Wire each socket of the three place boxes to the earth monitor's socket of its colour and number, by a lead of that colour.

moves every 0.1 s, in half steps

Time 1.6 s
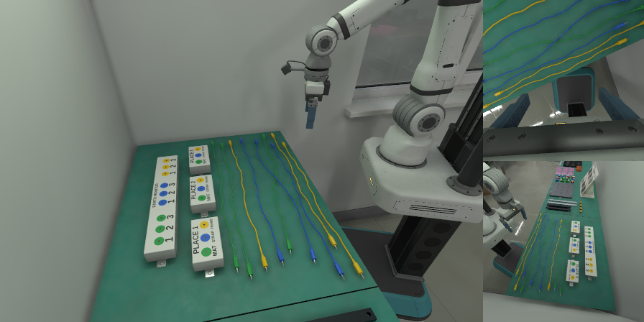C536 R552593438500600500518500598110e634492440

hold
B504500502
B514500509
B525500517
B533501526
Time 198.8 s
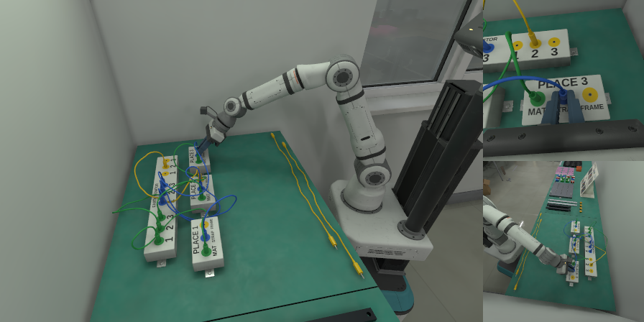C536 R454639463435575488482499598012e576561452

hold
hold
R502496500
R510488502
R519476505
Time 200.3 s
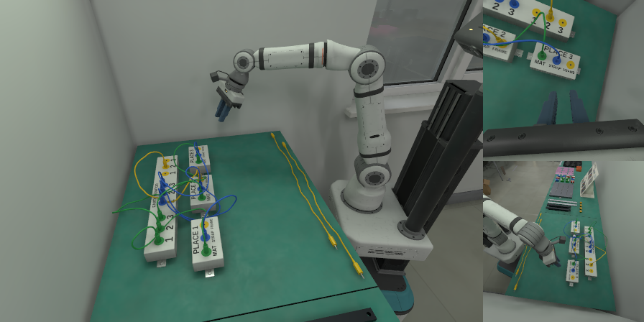C536 R478607473458591502449475582020e593554450

R564498547523480483500
R564508547523480481500
R564514547525478482500
R564516547525478482500
R563518547525480482500
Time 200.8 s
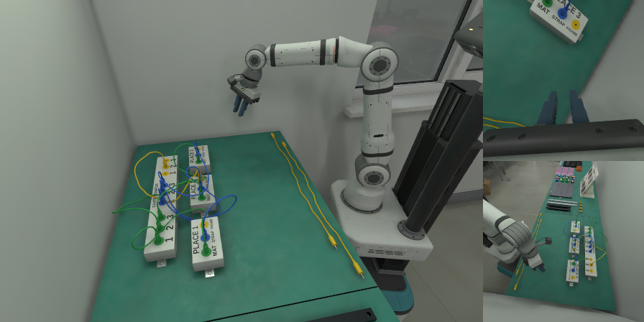C536 R496609485471594516430468563020e601552449

R562520549525480482500
R563520547525478482500
R563520547525478484500
R561524546525478484500
R561526544525480482500
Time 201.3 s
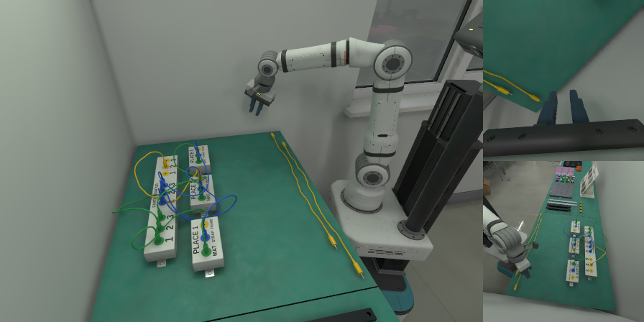C536 R513615498481592534414468539020e610550447

R559530544525480482500
R557532543525478482500
R556536541525478482500
R552544538525480484500
R546552532525480484500
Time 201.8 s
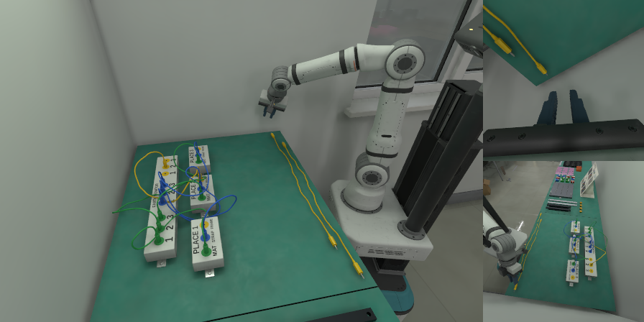C536 R529625510488585552404477515020e617550445

R537560526525478482500
R528568519525478482500
R519570513525480484500
R509562504525480484500
R502548500523480483500
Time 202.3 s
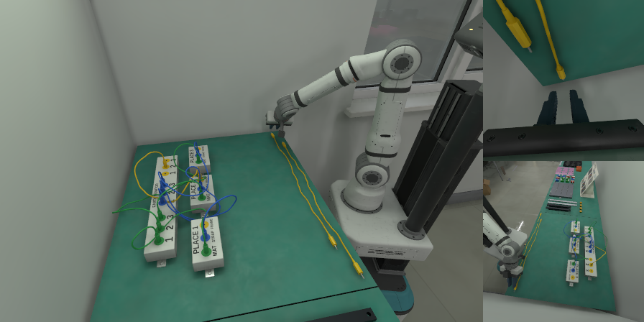C536 R535642515489572568401493491020e614550446

R500530500517484488500
R500516500510490492500
R500506500505496497500
hold
hold
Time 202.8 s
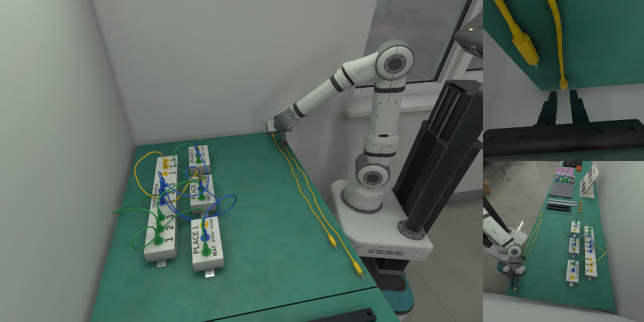C536 R535647515488566574402501483020e610550447

R500510500
R499520498
R499520498498500500500
R498514500
R500510500
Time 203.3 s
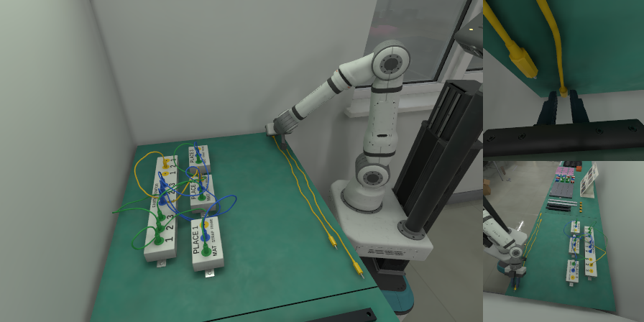C536 R535650515488567574401501483020e608551448

R500506500
hold
hold
R500500500500500500480
hold
hold
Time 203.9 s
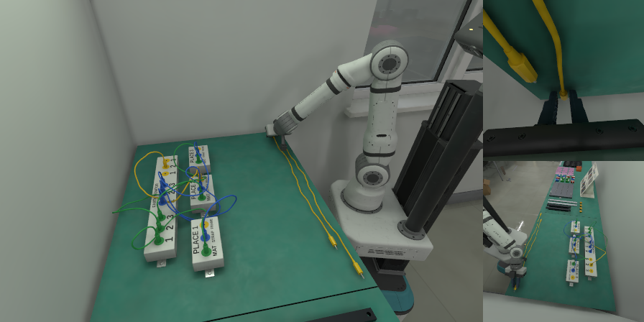C536 R535651515488567574402501483014e607551448

hold
hold
hold
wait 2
R498484500
R495466497
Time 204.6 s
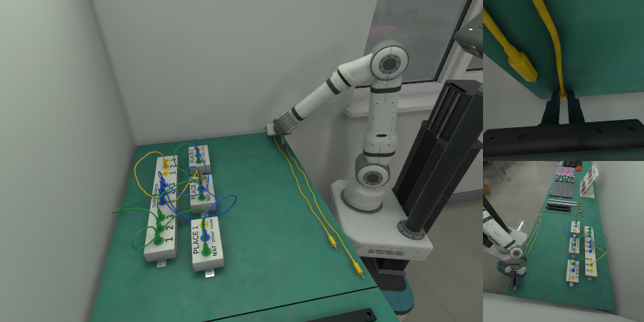C536 R535650515488567573402501483012e608551448

R483438487497504503500
R468416478492508506500
R455410466485514511500
R446414462478520515500
R437424455475522518500
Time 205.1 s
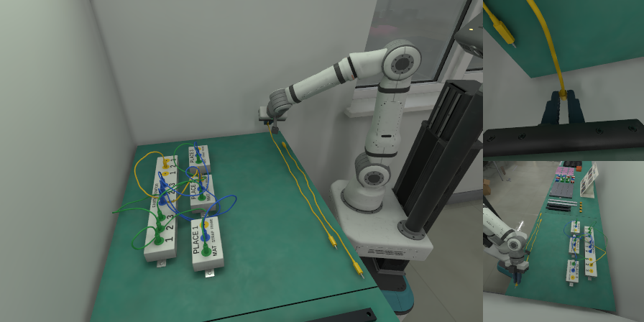C536 R525629508489574567401492494012e613550445

R432432450475522518500
R427440447477520517500
R423448446475520516500
R421458443475522518500
R420464443475522518500
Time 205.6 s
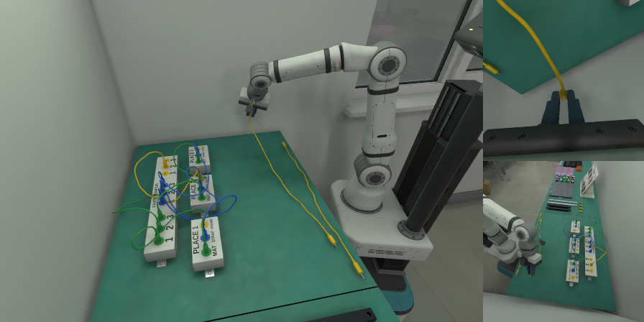C536 R505614493488586550404476518012e602552447

R420468441477520519500
R420474441475520518500
R420478441475522518500
R418482440475522518500
R418486440475522518500
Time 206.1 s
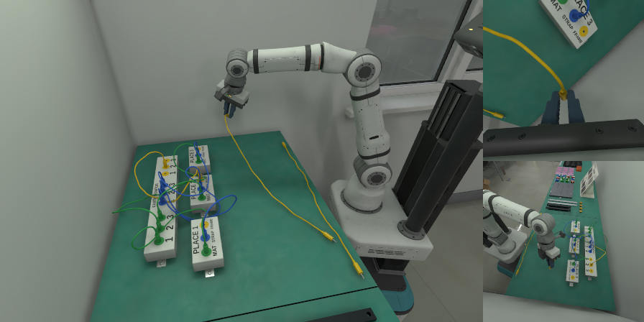C536 R483606476481593532415468543012e586556447

R420488441475520518500
R420492441475520518500
R420496441475520518500
R420500441475522516500
R422502441477522519500
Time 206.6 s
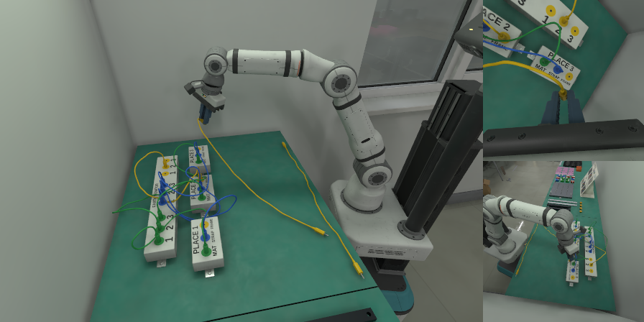C536 R461605460471594515432468566012e569564446

R422506441477520519500
R422508441475520518500
R423516444475522518500
R425524444475522518500
R429534445475520518500
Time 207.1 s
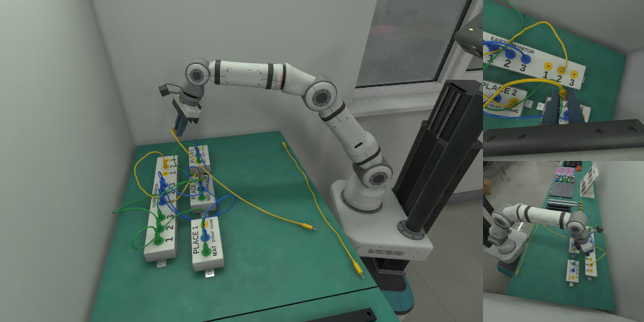C536 R440608444457590501452476585012e556574443

R434548452475520518500
R448562460474522520500
R462576470475522518500
R481572487477520519500
R494562499477520519500
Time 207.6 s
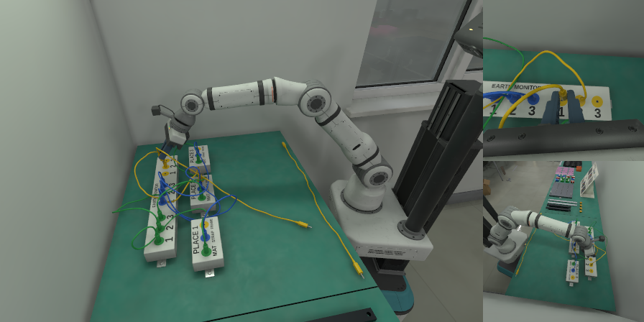C536 R427626434441580491473491596012e554576441

R505542505482516514500
R505526503488510507500
R503512503493506504500
hold
R500500500
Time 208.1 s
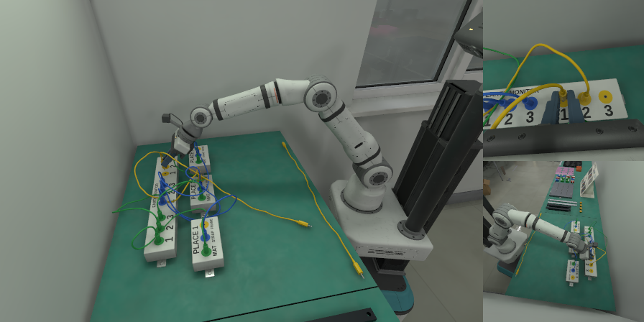C536 R427632435434574489483500599012e557573442

hold
hold
R501506496
R501512494
R501520496
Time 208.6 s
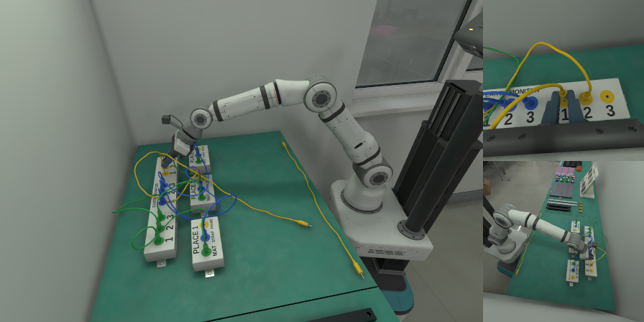C536 R427634434434574489483500598012e557573442

R502524500
R502528500
R502528500
R500534500
R502534500501500496500
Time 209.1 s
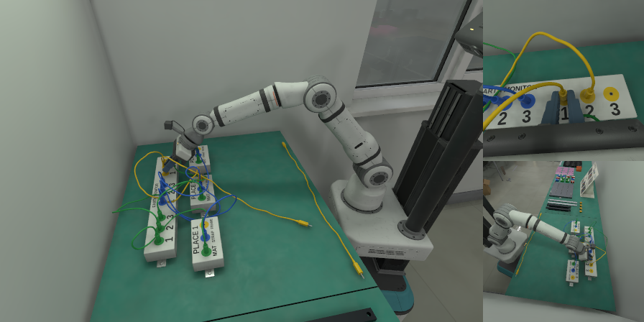C536 R427638434432573489483499598012e556574442

R500534500
R500530500
R500514500
R500506500
R500500500
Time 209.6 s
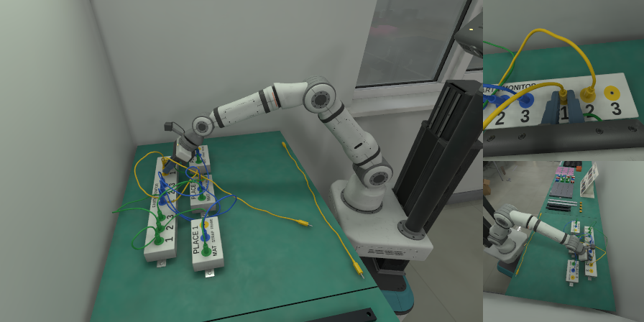C536 R427639435433574489483499598012e556574442

R500494500
hold
hold
R500494498500500502510
R500494498500500502509
hold
